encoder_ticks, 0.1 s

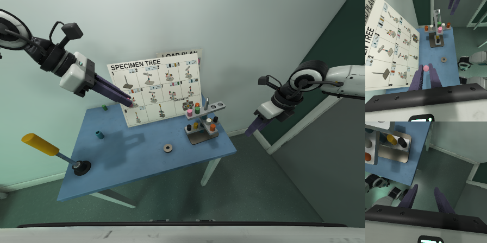R joints 113 60 -122 109 -85 70 19, 450 -302 892, 8 4 -100, 44 -90 0, 56. L joints 109 65 -99 108 -66 65 -26, 481 196 1029, 23 -51 -83, -91 -41 0, 19. Torso joints 343. Base. Head 0 50. Camera 147 0 1308, 65 0 -76, 0 -100 0
3337,2735,654,3292,1081,2848,2265,56,3287,2792,922,3279,1298,2782,1752,19,343,0,0,2048,2047,2615

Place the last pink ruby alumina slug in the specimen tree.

3337,2735,654,3292,1081,2848,2265,56,3315,2733,948,3317,1292,2779,1862,13,343,0,0,2048,2047,2615
